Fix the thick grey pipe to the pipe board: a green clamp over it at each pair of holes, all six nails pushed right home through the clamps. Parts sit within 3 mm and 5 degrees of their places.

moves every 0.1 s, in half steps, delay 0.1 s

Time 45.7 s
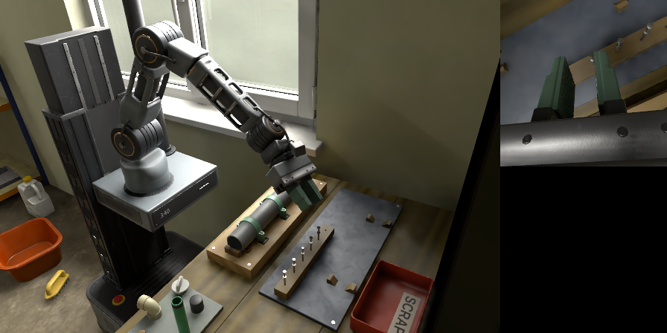C531 R526626417547558434419500442023e441547483

hold
R500500500
hold
R502502500
R507510494
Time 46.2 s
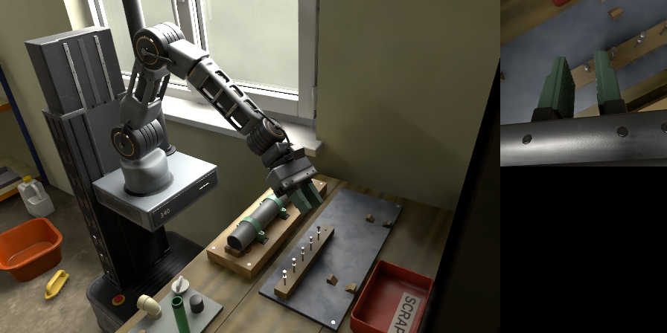C531 R526626416547558433418500442023e441547482

R513520486
R518530479
R519536477500500500477
R514534482
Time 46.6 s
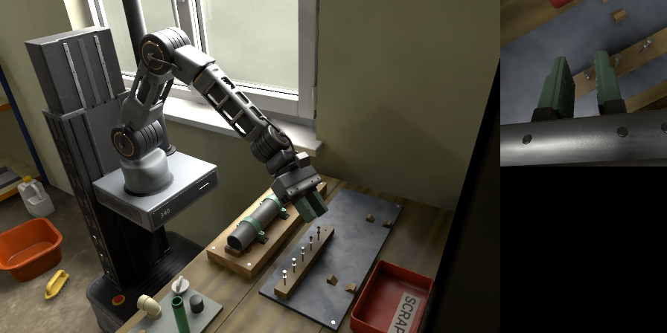C531 R529631412547558433418500442023e446551479

R510526489
R505512495
hold
hold
